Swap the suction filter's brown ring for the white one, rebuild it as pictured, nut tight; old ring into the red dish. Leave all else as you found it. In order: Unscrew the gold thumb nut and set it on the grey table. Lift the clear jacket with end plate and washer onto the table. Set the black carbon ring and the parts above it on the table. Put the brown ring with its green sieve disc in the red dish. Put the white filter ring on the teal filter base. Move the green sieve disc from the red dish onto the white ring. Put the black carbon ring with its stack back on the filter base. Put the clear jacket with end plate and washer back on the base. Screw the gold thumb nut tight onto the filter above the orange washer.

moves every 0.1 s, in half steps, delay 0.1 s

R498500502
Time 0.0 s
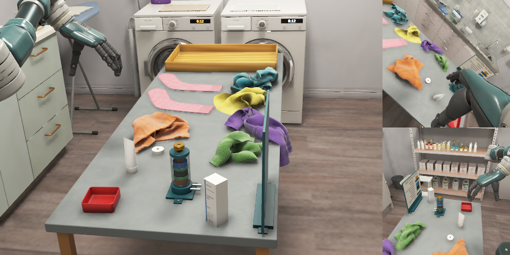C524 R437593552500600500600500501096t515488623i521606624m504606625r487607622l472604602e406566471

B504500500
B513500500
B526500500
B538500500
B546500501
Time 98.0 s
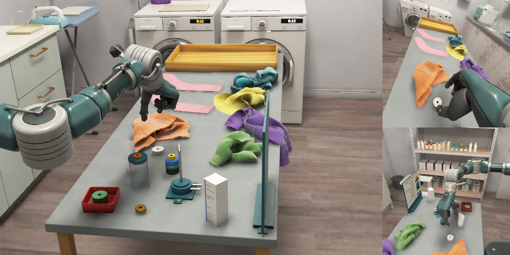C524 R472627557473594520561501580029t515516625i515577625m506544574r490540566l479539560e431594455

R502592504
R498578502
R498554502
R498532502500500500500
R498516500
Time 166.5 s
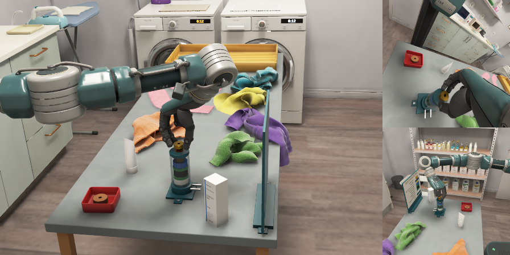C524 R491624506500600500423500563022t515528624i524564626m506565626r490540566l479539559e436578467

R498500500500574500500t501510497i499498498m500497497r500500497
R498498500500598500500t501507498i499498499m500497499r500500497l501500497e455494393
R498498502500612498500t501508498i499497499m500497499r500500497
R498498502500616498500t501508498i499495499m500495499r500500497l501501498
R498498502502612498500t502510497i499494498m500494498r500500497l500500498e442472418
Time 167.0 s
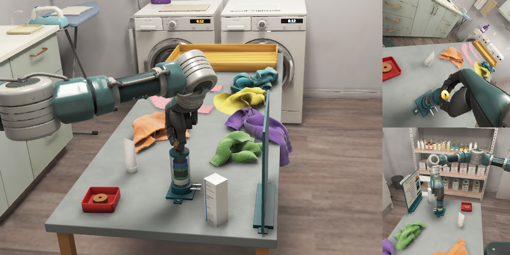C524 R491624506500600499480501598020t515531623i523565625m506566625r490540562l479539556e427576446

R498498502502608498500t502511497i499493498r500500497l500500498e448446442
R498496502500596498500l500500498
R498496502500586498500t501513496i499491498m499493497r500501498l500501498
R500498502500578498500l500501498e484436506
R500496502500576498500m500493498r499501498
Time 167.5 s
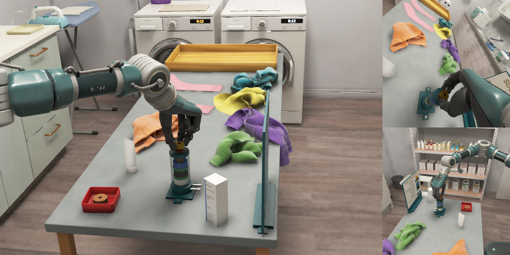C524 R490624506499600499564501577018t516531623i524565625m506565624r491540558l479540553e415565433

R500496502500576500500t501511497i499493498m500495499l500501499e499456520
R500498502500576500500t500508498i499494498m500497499r500501499l500501499e510494514
R500498502500586500500i499494499r500502499e524524517
R500498502500600500500i499495499e537522535
R500498502500610498500t500510497i499494498m500496498
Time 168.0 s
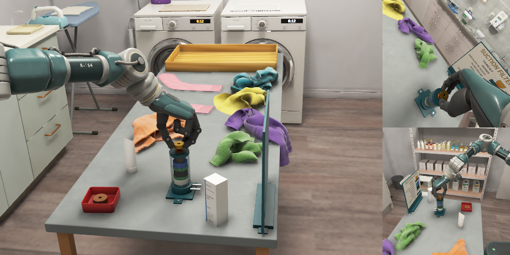C524 R490624506499600500598501519018t515530624i524564625m506564624r490542556l478542551e416557437

R500498502498614498500t501512497i498493498m500496499
R500498502498616500500t501514496m500495499e547486593
R498498502498616500500
R498498500498616500500t502516495i499492498m500495498e539494603
R498498500500616500500
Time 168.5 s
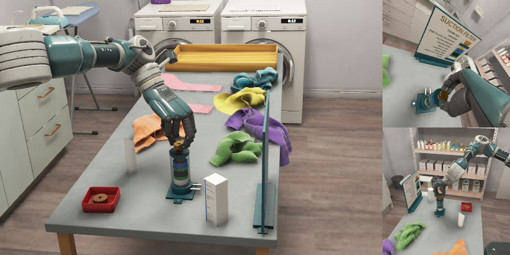C524 R491624506500600500569500428018t515530624i523563625m506563625r490543556l478542551e428557456

R498498500500616500500e531522591
R498498500500616502500
R498498502500616502500e524542579
R496500500500614500500e520532579
R496500500498598500500e506512574
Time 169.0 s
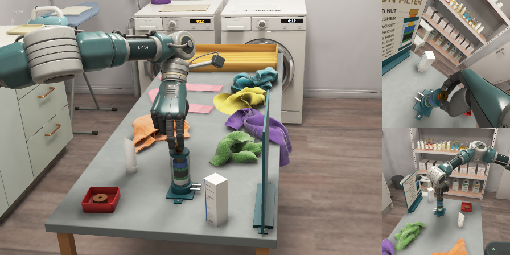C524 R491624506500600500474500403018t515530624i524563625m506563624r490543556l478542551e435562478

R496498502500572500500e502504562
R496496502500542500500e499502540
R496498502500518500500
hold
R496498500
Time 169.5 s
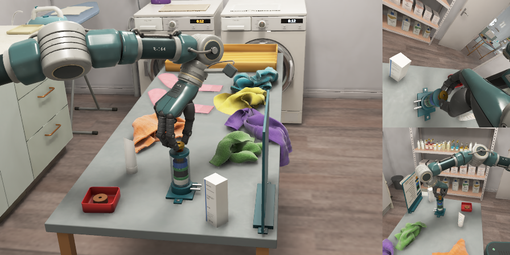C524 R491624506500600499426499432018t515530624i524563625m506562624r490543556l478542551e436563490

hold
R496498500500496498500t501508498i499496499m500498499
R496498500500492498500t500499500i500501500m500501500
R498498502502488500500
R498500502500482500500t500499500i500502500m500502500
R498500502500470500500t500499500i500502500m500502500
